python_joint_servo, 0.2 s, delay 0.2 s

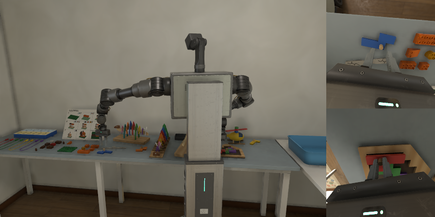R joints 67 28 -118 124 -68 -38 93, 294 -203 793, 0 0 -100, 100 1 0, 13. L joints 59 71 -94 55 -57 10 59, 374 714 812, 0 0 -100, 32 95 0, 33. Torso joints 814. Base. Camera -1293 215 1450, 98 1 -21, 0 -100 -2
right.servo_j([1.171, 0.486, -2.060, 2.164, -1.180, -0.670, 1.628])
right.gripper.move(0.013)
left.servo_j([1.021, 1.237, -1.633, 0.957, -0.986, 0.178, 1.024])
left.gripper.move(0.033)
torso.move(0.814)
base.move(0.000, 0.000, 0.000)

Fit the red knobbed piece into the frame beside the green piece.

right.servo_j([1.162, 0.490, -2.059, 2.151, -1.170, -0.674, 1.609])
right.gripper.move(0.001)
left.servo_j([1.021, 1.236, -1.633, 0.955, -0.986, 0.179, 1.023])
